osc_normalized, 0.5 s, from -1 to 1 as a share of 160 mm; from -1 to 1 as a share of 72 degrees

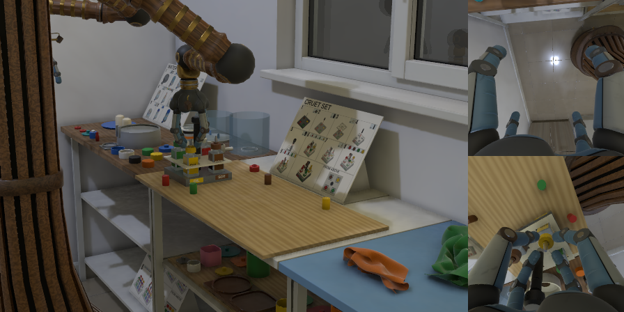R 454 -7 154, 1 -1 -100, -28 96 -1, 43, tips 0 -32 179, 31 0 179, 0 31 179, -32 0 179. L 111 655 309, 0 0 -100, 66 -75 0, 195, tips 0 110 179, 110 0 179, 0 -110 179, -110 0 179. Base. Camera -548 -2062 698, 48 84 -25, 87 -49 0

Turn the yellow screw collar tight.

[-0.001, 0.001, -0.084, -0.001, -0.001, 0.009, 0.55, 0.000, 0.000, 0.000, 0.000, 0.000, 0.000, 0.000, 0.000, 0.000, 0.000, 0.000, 0.000, 0.000, 0.000, 0.000, 0.000, 0.000, 0.000, -1.00, 0.000, 0.000, 0.000, 0.000, 0.000, 0.000, 0.000, 0.000, 0.000, 0.000, 0.000, 0.000, 0.000, 0.000, 0.000]
